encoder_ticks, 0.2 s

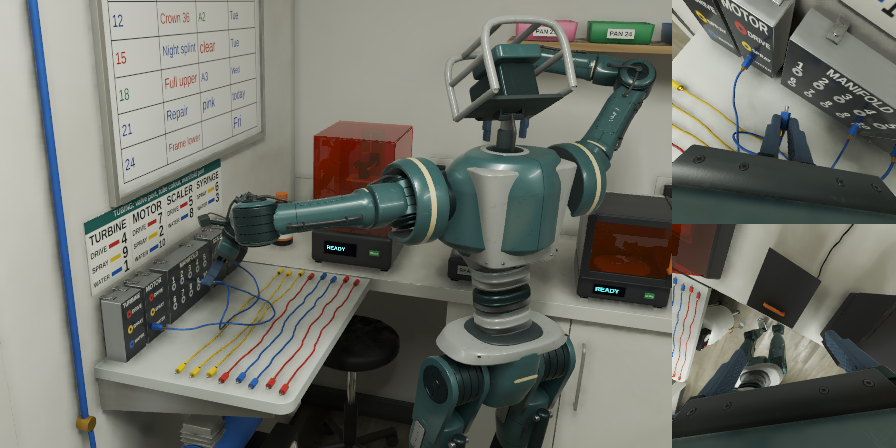R joints -12 133 44 109 139 -96 44, 334 -250 428, 0 0 -100, 0 -100 0, 110. L joints 55 87 -68 106 54 -79 94, 402 556 117, 18 47 -86, 93 -37 -1, 12. Torso joints 499. Base. Camera -1064 913 773, 85 -41 -33, -42 -91 2
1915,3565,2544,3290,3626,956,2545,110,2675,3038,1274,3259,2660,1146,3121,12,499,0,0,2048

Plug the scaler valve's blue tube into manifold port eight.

1915,3565,2544,3290,3627,956,2545,110,2650,2988,1260,3215,2622,1250,3013,0,499,0,0,2048
